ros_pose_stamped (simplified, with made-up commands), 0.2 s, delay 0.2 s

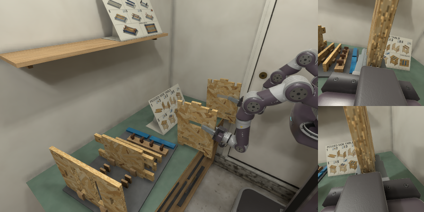R 526 -232 1050, 99 0 12, 0 -100 0, 23. L 537 236 1047, 99 -1 13, -1 -100 1, 22. Base. Camera 280 1041 1678, 52 -68 -52, -80 -61 0
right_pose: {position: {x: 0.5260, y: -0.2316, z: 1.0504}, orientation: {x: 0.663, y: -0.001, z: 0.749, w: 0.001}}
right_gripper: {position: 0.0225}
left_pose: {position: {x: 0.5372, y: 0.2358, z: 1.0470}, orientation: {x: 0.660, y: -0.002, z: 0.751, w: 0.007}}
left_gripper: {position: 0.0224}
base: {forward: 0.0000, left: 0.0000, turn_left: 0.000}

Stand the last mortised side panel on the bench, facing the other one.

right_pose: {position: {x: 0.5678, y: -0.2325, z: 1.0431}, orientation: {x: 0.661, y: 0.000, z: 0.751, w: 0.001}}
right_gripper: {position: 0.0002}
left_pose: {position: {x: 0.5906, y: 0.2349, z: 1.0422}, orientation: {x: 0.665, y: -0.001, z: 0.747, w: 0.007}}
left_gripper: {position: 0.0000}
